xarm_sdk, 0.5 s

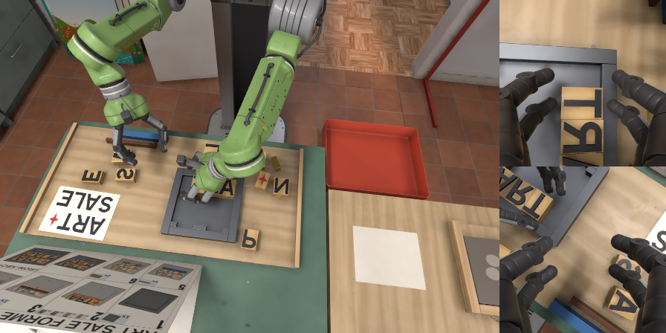R 544 -193 121, 41 29 -87, 57 -82 0, 60, tips 18 -38 147, 18 38 147, -18 38 147, -18 -38 146. L 581 -77 48, -9 -52 -85, -99 1 10, 60, tips 18 38 147, 18 -38 147, -18 -37 147, -18 37 146. Base. Camera 890 88 751, -47 -3 -88, -11 99 3
right.set_servo_cartesian([543.8, -192.7, 120.8, 180.0, -29.8, 35.1])
right.set_gripper_position(403)
right.move_thumb(18.4, -38.0, 146.7)
right.move_index(18.4, 37.7, 146.6)
right.move_middle(-18.4, 37.7, 146.6)
right.move_ring(-18.4, -38.1, 146.5)
left.set_servo_cartesian([580.9, -76.7, 48.4, 173.2, -31.5, -87.0])
left.set_gripper_position(402)
left.move_thumb(18.4, 37.8, 146.5)
left.move_index(18.4, -37.8, 146.6)
left.move_middle(-18.4, -36.9, 146.7)
left.move_ring(-18.4, 37.2, 146.2)
base.move(0.0, 0.0, 0.0)

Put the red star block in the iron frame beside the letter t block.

right.set_servo_cartesian([543.8, -192.6, 120.8, 179.9, -29.8, 35.1])
right.set_gripper_position(405)
right.move_thumb(18.4, -37.6, 146.7)
right.move_index(18.4, 38.3, 146.6)
right.move_middle(-18.4, 37.6, 146.6)
right.move_ring(-18.4, -37.8, 146.5)
left.set_servo_cartesian([571.2, -54.8, 86.7, 174.1, -31.3, -88.1])
left.set_gripper_position(405)
left.move_thumb(18.4, 38.2, 146.5)
left.move_index(18.4, -37.9, 146.6)
left.move_middle(-18.4, -37.8, 146.2)
left.move_ring(-18.4, 37.3, 146.2)
